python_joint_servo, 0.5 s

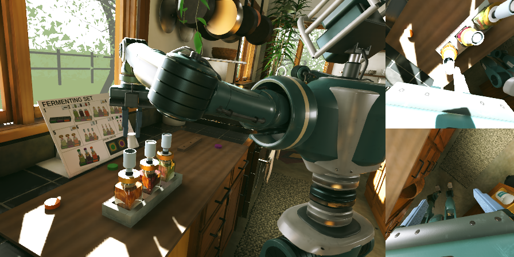R joints 103 55 -86 122 -75 98 -111, 364 -202 254, 0 0 -100, 0 -100 0, 110. L joints 63 116 -53 114 -74 97 -14, 246 520 265, 0 0 -100, -28 -96 0, 21. Torso joints 502. Base. Camera -381 661 476, 85 -44 -28, -43 -90 11
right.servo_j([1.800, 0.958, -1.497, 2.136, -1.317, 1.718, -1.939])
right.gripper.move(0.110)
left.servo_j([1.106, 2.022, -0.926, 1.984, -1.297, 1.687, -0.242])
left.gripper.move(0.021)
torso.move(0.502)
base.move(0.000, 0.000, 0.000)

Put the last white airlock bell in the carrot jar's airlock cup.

left.servo_j([1.101, 2.019, -0.947, 1.980, -1.307, 1.664, -0.251])
left.gripper.move(0.011)
